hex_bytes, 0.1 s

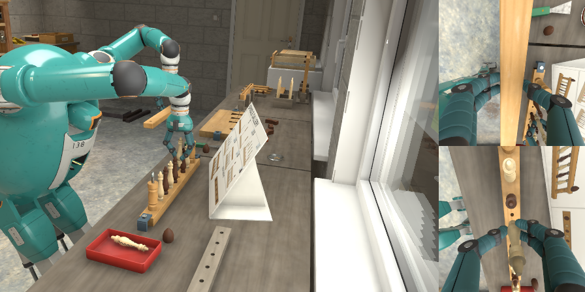R -113 480 1197, 0 100 0, 97 0 -23, 11, tips 0 -14 144, 12 13 145, -12 15 146. L -175 387 1440, 1 100 1, 97 -1 -23, 30, tips 0 23 145, 12 -24 146, -12 -24 146. Base. Camera 594, 2 35 94, 100 -6 0

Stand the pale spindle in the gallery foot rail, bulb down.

80D7FE851800800800FFF800800800800800800800800800800800800800800800E21800800800800800800800800800800800800
